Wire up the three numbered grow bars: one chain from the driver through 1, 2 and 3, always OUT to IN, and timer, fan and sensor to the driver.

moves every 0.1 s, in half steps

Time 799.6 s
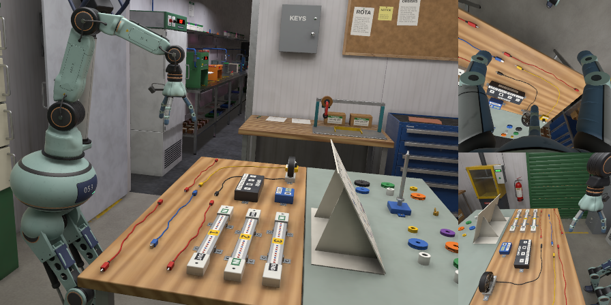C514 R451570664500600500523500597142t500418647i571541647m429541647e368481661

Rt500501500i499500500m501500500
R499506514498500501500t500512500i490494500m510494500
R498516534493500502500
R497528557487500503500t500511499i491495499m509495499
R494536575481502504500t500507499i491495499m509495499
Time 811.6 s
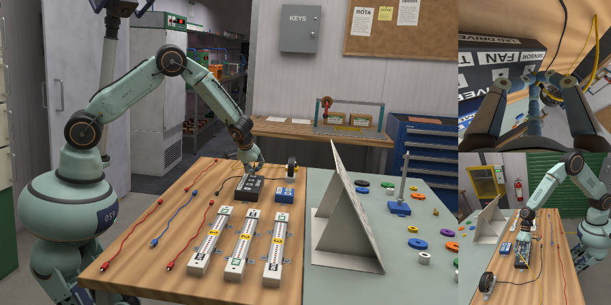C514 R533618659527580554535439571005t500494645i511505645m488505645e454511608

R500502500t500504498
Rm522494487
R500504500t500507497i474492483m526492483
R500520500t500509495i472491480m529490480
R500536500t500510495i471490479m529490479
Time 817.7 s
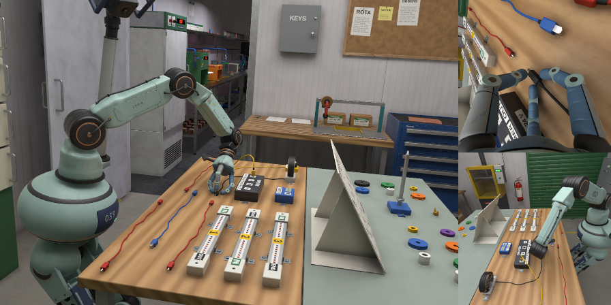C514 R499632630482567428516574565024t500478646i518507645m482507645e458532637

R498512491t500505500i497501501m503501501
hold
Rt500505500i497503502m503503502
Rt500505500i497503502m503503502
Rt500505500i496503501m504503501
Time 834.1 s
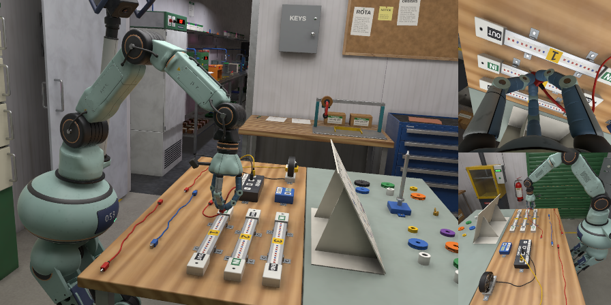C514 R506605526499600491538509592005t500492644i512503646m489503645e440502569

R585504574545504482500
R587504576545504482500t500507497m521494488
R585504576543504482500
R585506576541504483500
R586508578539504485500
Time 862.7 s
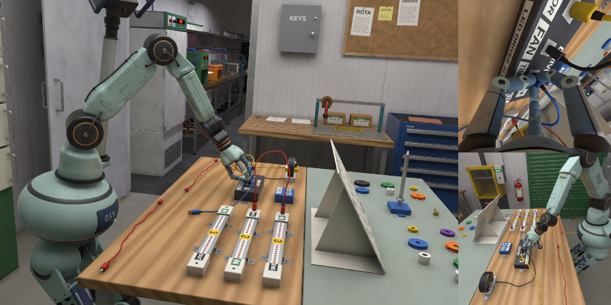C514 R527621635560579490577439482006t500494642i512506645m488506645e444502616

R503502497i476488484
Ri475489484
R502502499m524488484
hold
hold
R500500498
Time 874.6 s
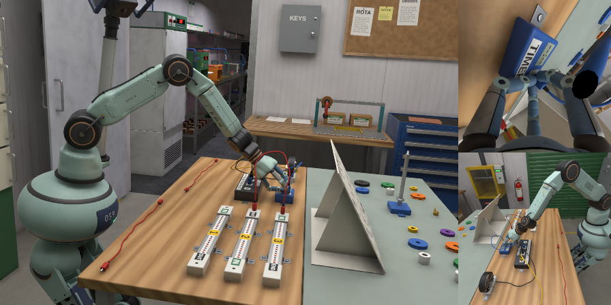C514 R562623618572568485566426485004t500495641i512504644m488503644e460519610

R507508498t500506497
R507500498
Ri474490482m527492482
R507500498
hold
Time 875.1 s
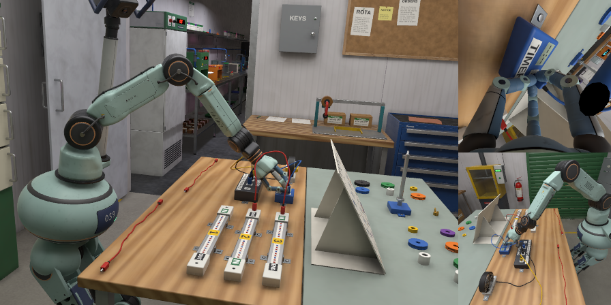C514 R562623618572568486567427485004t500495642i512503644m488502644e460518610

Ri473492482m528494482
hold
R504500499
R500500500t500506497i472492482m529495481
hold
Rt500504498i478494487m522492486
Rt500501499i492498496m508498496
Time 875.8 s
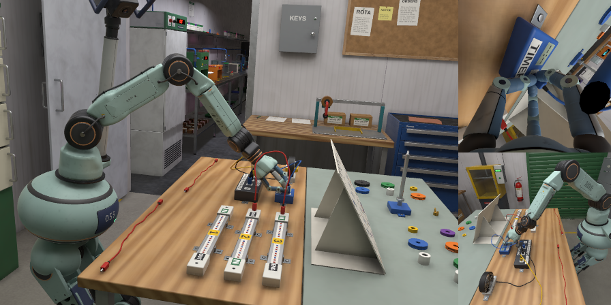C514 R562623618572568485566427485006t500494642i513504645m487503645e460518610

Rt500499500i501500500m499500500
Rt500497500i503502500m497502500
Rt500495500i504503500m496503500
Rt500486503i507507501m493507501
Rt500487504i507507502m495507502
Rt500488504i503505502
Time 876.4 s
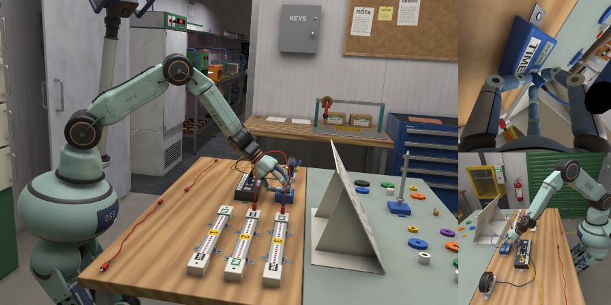C514 R562622618572568485566426485023t500486643i521510646m480509646e459518610

R500502500499500504500t500489504i500502501m500503501
R500500498501500513500t500488504
R502498499504500519500t500487505
R504496499505500524500t500486505
R504494499504498526500t500487505
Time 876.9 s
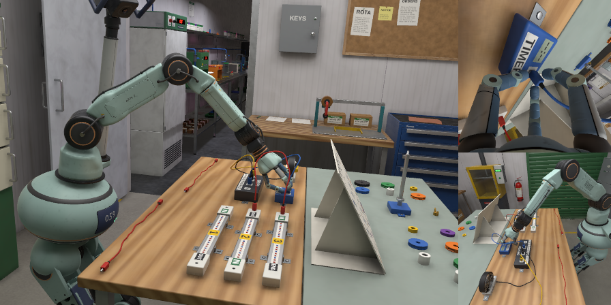C514 R563621618561578486576437484028t500479646i520511647m481511647e459518609

R504494501506498526500t500488504
R504494501506500528500
R506492501507498532500
R506488501508498537500t500496501
R506488499510498537500t500503499
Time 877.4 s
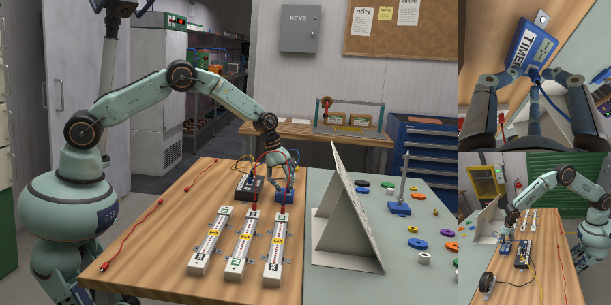C514 R563619618539592491590460482035t500469649i520511647m481511647e463523608

R508486500510498537500t500508498
R508488500508498537500
R506490499506498534500t500505498
R502494500504500519500t500502499
R500498500501500506500
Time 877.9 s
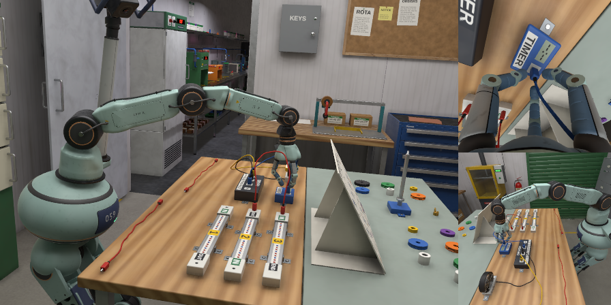C514 R564616618510599498598490482029t500477647i520511647m481511647e472543607

hold
hold
hold
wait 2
R498498500t500505500i496498500m504498500
hold
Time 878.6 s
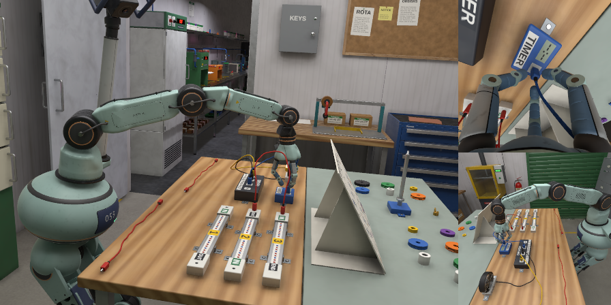C514 R564616618510599498598490482028t500478647i519511647m481511647e472543607

Rt500505500i496498500m504497500
Rt500505500i496497500m504497500
Rt500505500i496497500m504497500
Rt500505500i495497500m505498500
Rt500505500i495498500m505498500
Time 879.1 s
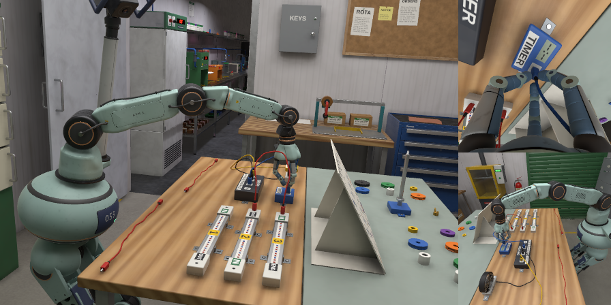C514 R564616618510599498598490482012t500487647i513507647m487507647e472543607

Rt500505500i495498500m505498500
Rt500505500i495497500m505497500
Rt500505500i499500500m501499500
Rt500505500m500500499
Rt500505500
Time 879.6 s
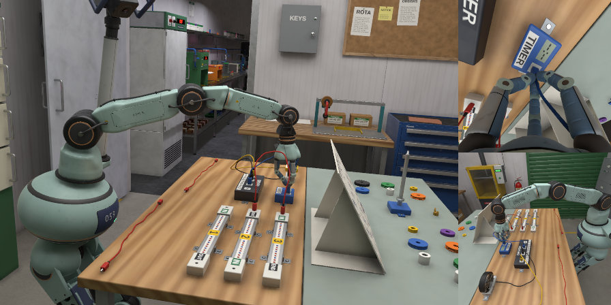C514 R564616618510599498598490482004t500494647i511506648m490506648e472543607

Rt500506496i488493494m511493494
Rt500512491i479488487m521488487
Rt500518487i474484481m527484481
Rt500518488
hold
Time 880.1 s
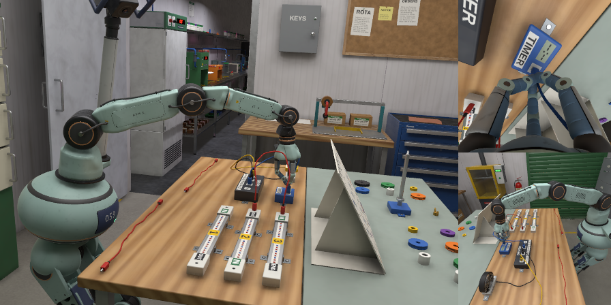C514 R564616618510599498598490482000t500497645i506502645m493499645e472543607

R502506500t500515490i477489483m524491484
R504512501t500513492i480490486m521493486
R504518499t500515490i478489484m523492484
R502522499t500516490i477488483m525491483
R502522499
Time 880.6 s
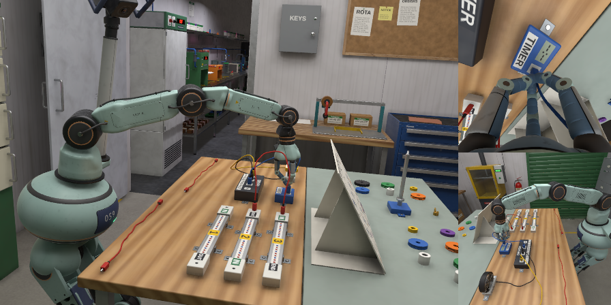C514 R564616618511599498598489482000t500496645i506503646m491499645e472544607

hold
hold
R502520499
R502524499
R505528497
R505530497
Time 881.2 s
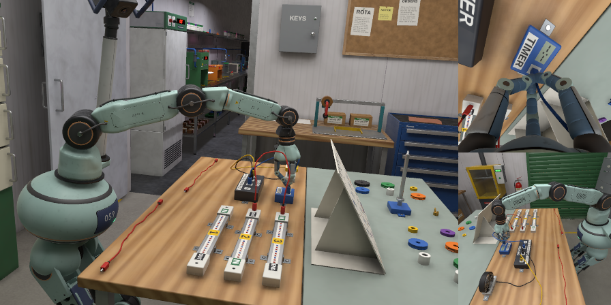C514 R564617619511599498598489482000t500495646i506502645m491498645e473544607

Rt500517489
hold
hold
R505530497
R507532498
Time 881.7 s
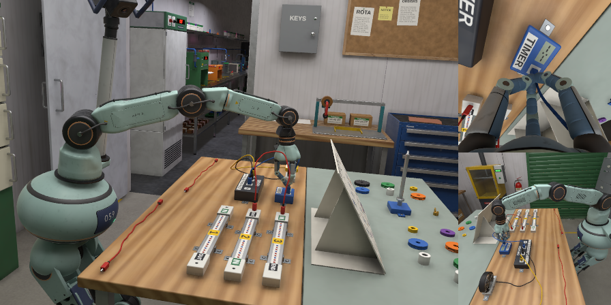C514 R564617619511599498598489482000t500495646i506502645m491498645e473545607

hold
hold
hold
R505526495
R505520495
R505514495
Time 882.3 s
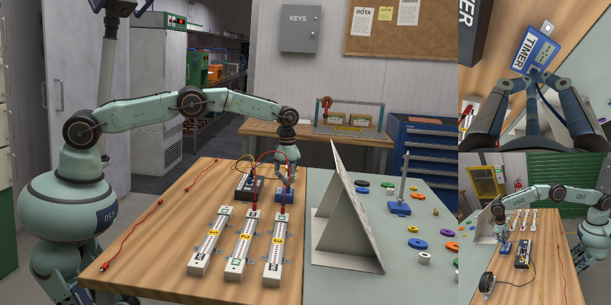C514 R564617619511599498598489482000t500495646i506502645m491497645e473545607

R505508497
R505502495i479489484
R505498495
hold
R503498497
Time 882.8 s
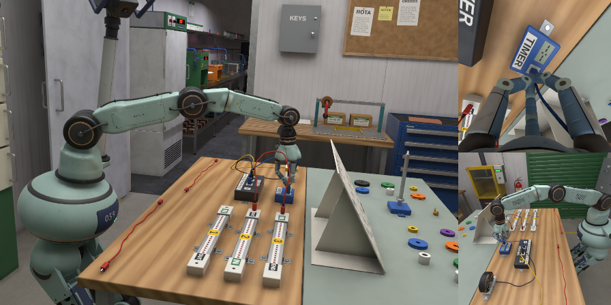C514 R564617619510599498598490482000t500494646i506502645m491495645e473546607

R503498497
hold
hold
R502500499t500518489i479489484m523492484
R500502500t500509493i487494490m515496490
Rt500494498i503502498m499505498
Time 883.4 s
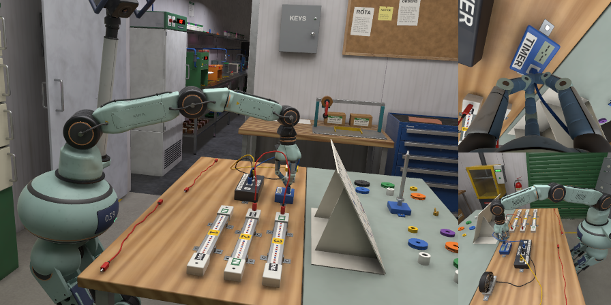C514 R564616619510599498598490482000t500494646i505503645m490495645e473545607

Rt500485500i513508501m489511501
Rt500485501i513508502m489511502
Rt500489502m494513503
hold
hold
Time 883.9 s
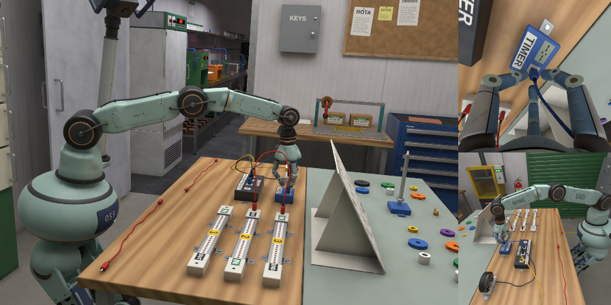C514 R564617619510599498598490482026t500478646i518510646m481509646e473545607

hold
hold
hold
R493478496
R482456488
R461450464499496504500
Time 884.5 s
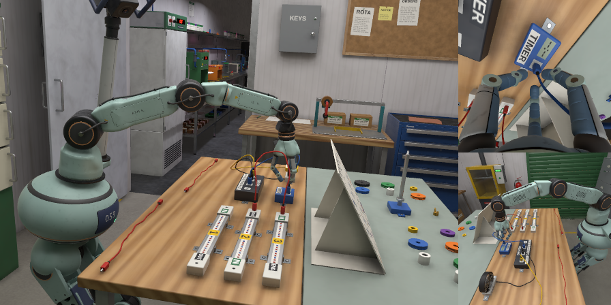C514 R562611617510599498598490482027t500478646i519511646m482511647e471539607

R445456439496488507500
R437464421493480513500
R434472414490474518500
R419484425487468521500
R403496448486464523500
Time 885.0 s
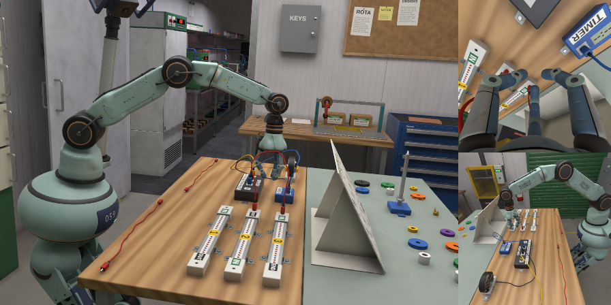C514 R544604598499600491600501502027t500478646i519511646m482511647e461519598

R391502482484462525500
R386506512483458527500
R389506541483454529500
R393504559480454530500
R401504569480454530500
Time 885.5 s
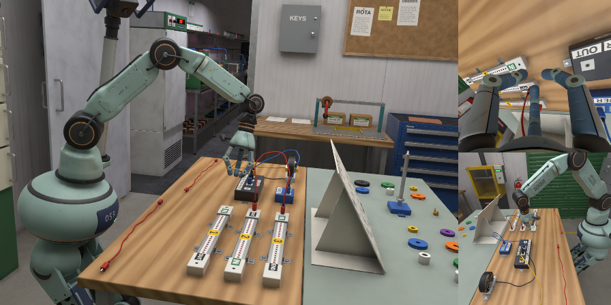C514 R512605603482594470586530541027t500478646i519511646m482511647e450505604

R402506573480454530500
R400506575480454530500
R402504573483456529500
R402504575483456529500
R406508576483458527500
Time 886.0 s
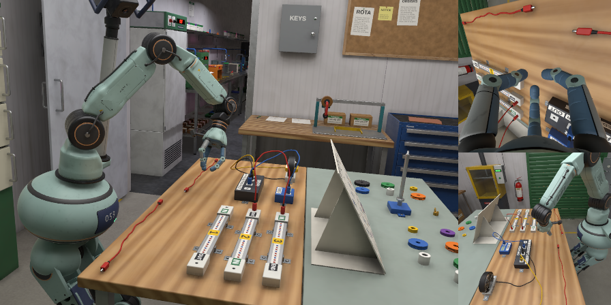C514 R485605622478581445551557564027t500478646i519511646m482511647e442502619

R417514589483462527500
R434520597486466523500
R459532601489470520500
R482544592492476517500
R490558557493482513500
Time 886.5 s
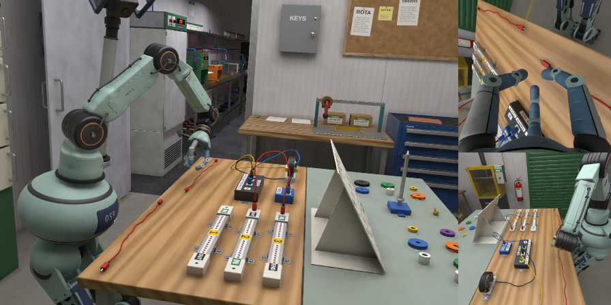C514 R472614647482569430520572566027t500478646i519511646m482511647e441511640

R492564517496488507500
R494556492
R495540485
R496522489
hold
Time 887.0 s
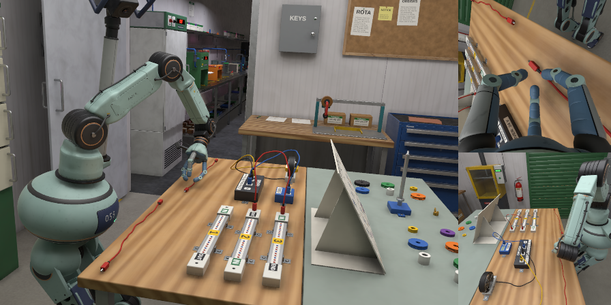C514 R471625645483568429516573566027t500478646i519511646m482511647e444518645

hold
hold
R498510489500500502500
R495520478
R492524471498498500500
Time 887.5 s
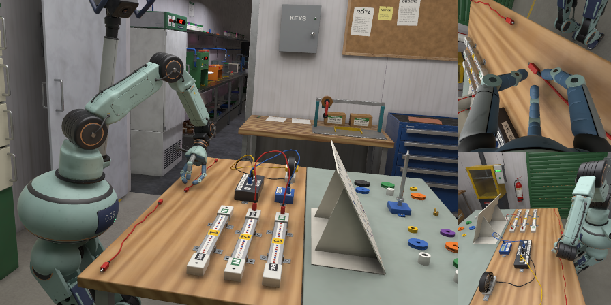C514 R470627642482568429515574566027t500478646i519511646m482511647e445519644

R492526471498498500500
R494524474
R495520478
R496516483
R496512489
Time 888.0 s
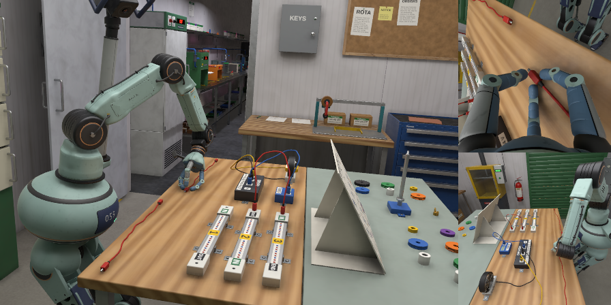C514 R469632637483567428515574566024t500478646i518507645m483507645e447520643

R498510491t500505500i497501501m503501501
hold
R499508496t500505500m503502502
Rt500505500i497502501m503502501
Rt500505500i497502501m504502501
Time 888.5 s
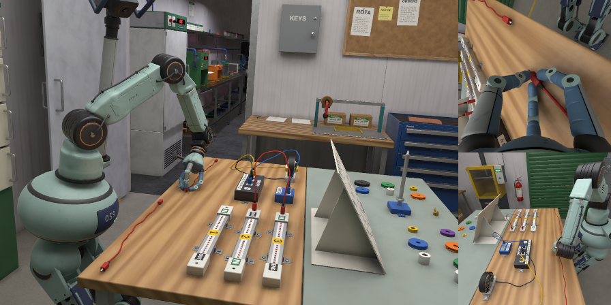C514 R469633636483567428515574566013t500485647i514504645m486503645e447520643

Rt500505500i497502502m504502501
Rt500505500i501505502m500504501
Rt500502499i497503500m503502499
Rt500507496i490499496m511498495
Rt500512492i484495491m517494490
Rt500514492i482494490m519493489
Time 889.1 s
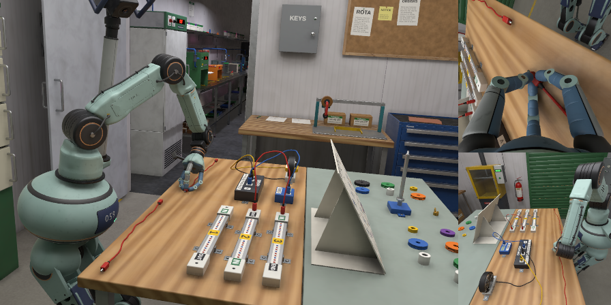C514 R469633636483567428515574565007t500490645i512503645m489502645e447520643

hold
Rt500512494
hold
Rm518494490
R500500500
R500478500
R500452500504498499500
R503424497517498496500t500508496i482494490m519493489
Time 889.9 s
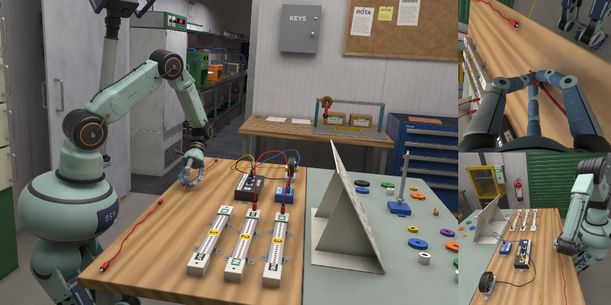C514 R469626636484569430515572568005t500493644i512504645m489503645e445516641

R507406487530500493500
R521404466543500492500
R533416446550500489500
R543442430552500490500t500507496i481493489m519493488
R550468421554500490500
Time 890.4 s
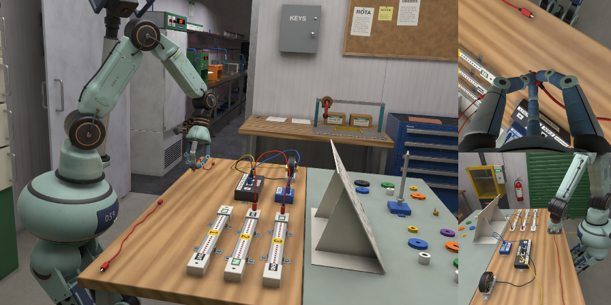C514 R477606623491594466519535592005t500493644i512504645m489503645e429491614

R548486421552500490500
R544492426550500489500
R543496432546500488500
R540498438540500489500
R536500443537500490500t500506496i480494488m520494488
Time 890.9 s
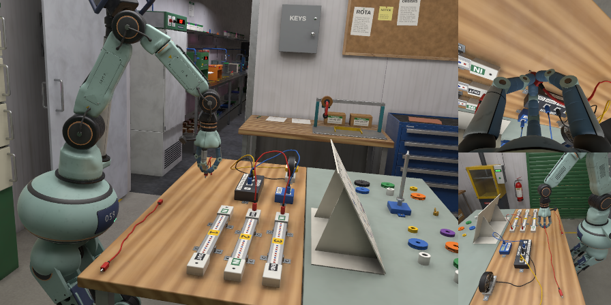C514 R489605606501600509521491597005t500493644i512504645m489503645e423486596

R537502441537500490500
R538504435539498491500
R544506428544498490500t500506497
R552512420546500488500
R553520416544500488500
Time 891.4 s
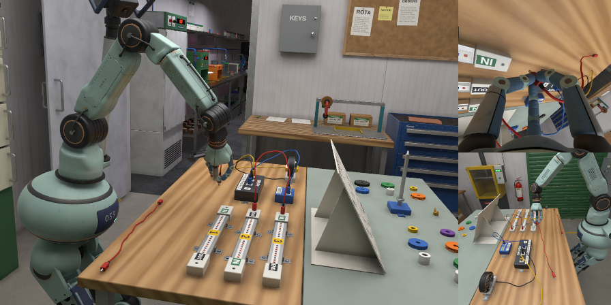C514 R500606590508590544519456588005t500492644i512504645m489503645e433493582

R544532428535500490500m521494488
R533542448524500493500t500505498
R516544475511500496500
R504540493
R500522502i479495487m521494487
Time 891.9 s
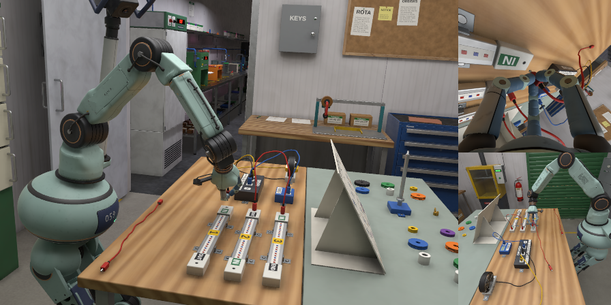C514 R507616578512579560516438577005t500492644i512504645m489504645e445506569

R500508502
hold
Ri480495488m521495488
hold
R500508502500498500500
R498518501498498500500t500504498
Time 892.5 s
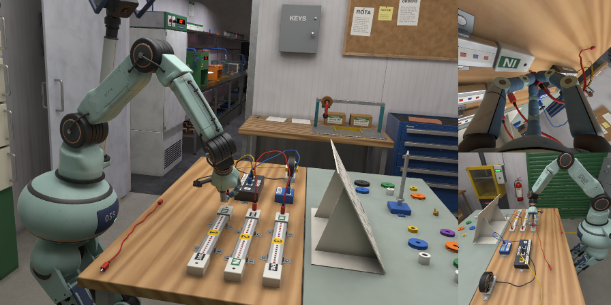C514 R507618579512579560515439578005t500493644i512504645m489504645e445507569

R498520500i479495488
R500518500498498501500
R500514500
R500510500i479496488
R500508500
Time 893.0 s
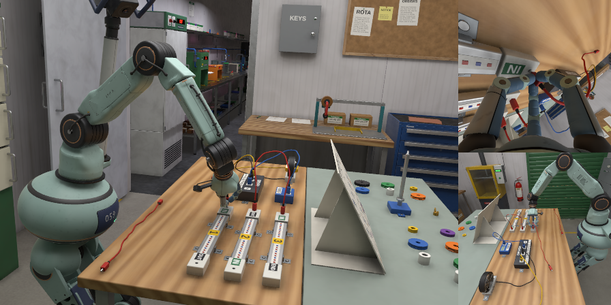C514 R507622579511580559515440579005t500493644i512504645m489504645e447509568

R500508500
Rm521495487
Rt500503499
hold
hold
R500518502t500507496i473491481m528492481
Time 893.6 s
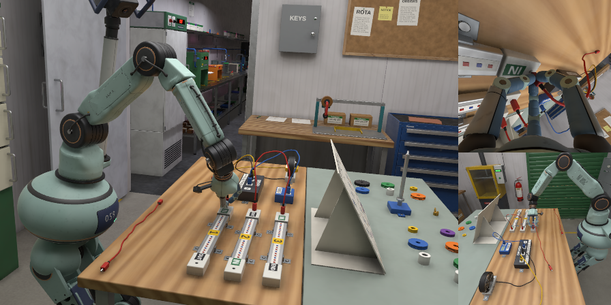C514 R507623579511580559515440579005t500493644i512505645m489504645e447509568

R500530502t500508495i472491480m529491479
R500526502i472490479m529490479
R500514502t500513492i477488485m524488484
R500508502
R501502502
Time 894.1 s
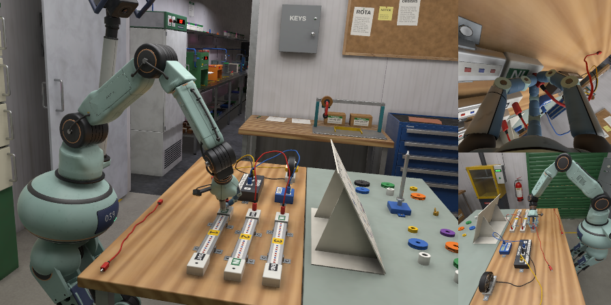C514 R507625578511580559515440578003t500496642i512505645m489505645e448511567

Ri477488484m524487483
hold
Ri476489484m524488483
hold
R500502502
R500500502
R500496502
hold
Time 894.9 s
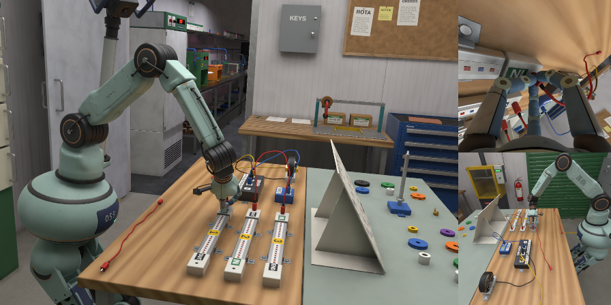C514 R507624578511580559515440579004t500495643i512504645m489504645e448510568

hold
Rt500509494i481492489m519492489
R500500500t500503498i493497497m507497497
Rt500499500i501501500m499500500
R500502500t500497500i503502500m497502500
Rt500495500i504503499m496502499
Rt500487501i507506500m493506500
Rt500486503i506506501m494506501
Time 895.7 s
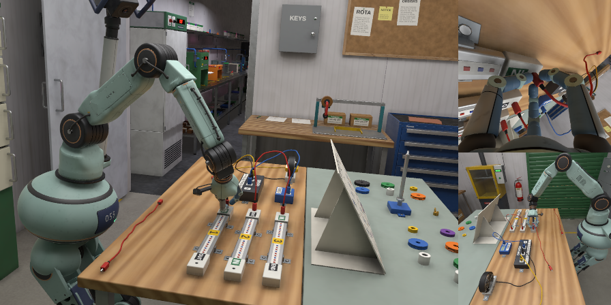C514 R507624579511580559515440579020t500485644i518509645m483508645e448510568

Rt500490503i503503502m497504502
R499496496m499502501
R496480483t500493503i499500501
R493458468500502502500t500493503
R490434463500512508500t500498501
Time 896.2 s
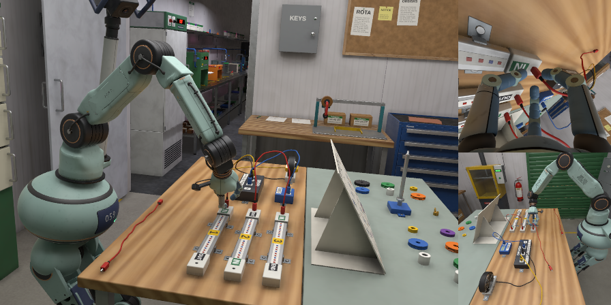C514 R506618574511580559517440578029t500476647i519511647m481511646e446508567

R489418471500522518500
R490412506501530531500t500502499
R495416540501538537500
R497434563499542539500
R495454571498542541500
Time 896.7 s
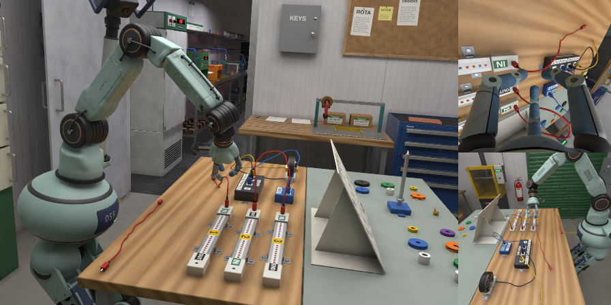C514 R503597581505583555559453566028t500478646i519511647m481511646e436497575

R497472573500540541500
R497482573501542539500
R497492571501542539500
R496496569501542539500
R496500567499542539500
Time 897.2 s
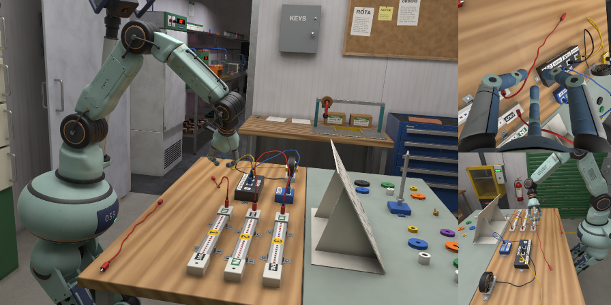C514 R502593601495584555592483535028t500478646i519511647m481511646e435494583

R496500567499542539500
R496500567501542539500
R496500567500544541500
R495500565501542539500
R494500567501542539500
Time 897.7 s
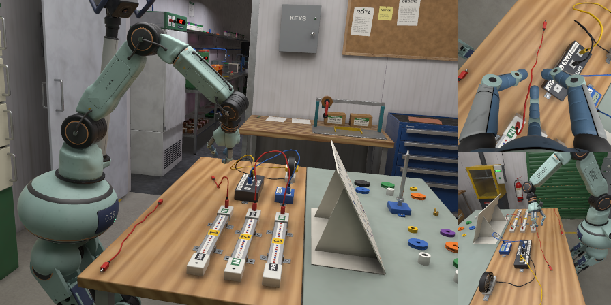C514 R500593619486581558598519496028t500478646i519511647m481511646e437495589

R494500567499542539500
R496502567498542541500
R496504569500542541500
R495508571501544539500
R495516571499544539500
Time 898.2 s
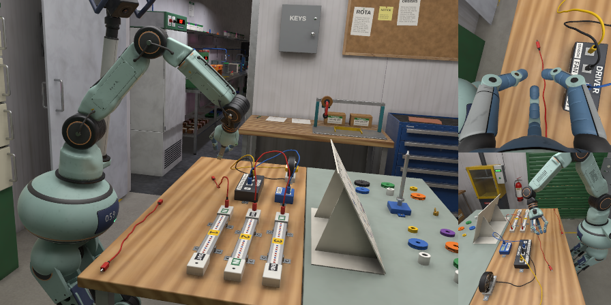C514 R499595638481575563575553460028t500478646i519511647m481511646e440497595

R493528570499544539500
R494544567499542539500
R495558563501542539500
R495572556501542539500
R494580550498538533500
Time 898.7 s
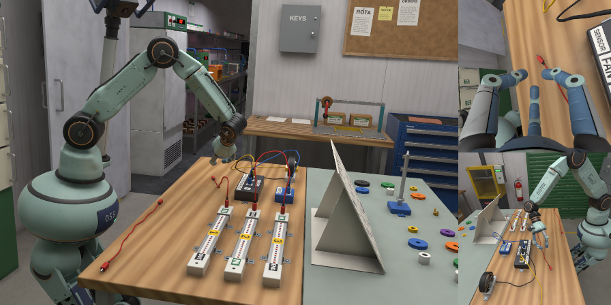C514 R498609656481568570530572438028t500478646i519511647m481511646e449504601

R492576543498528524500
R491566537500518516500
R493554529
R495540519
R498520510
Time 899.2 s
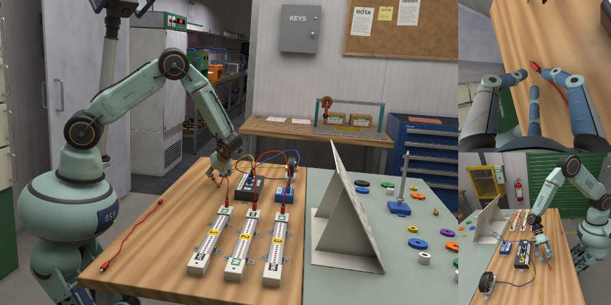C514 R496624664482567572516575435028t500478646i519511647m481511646e457513606

hold
hold
hold
hold
R496510509
R493520519
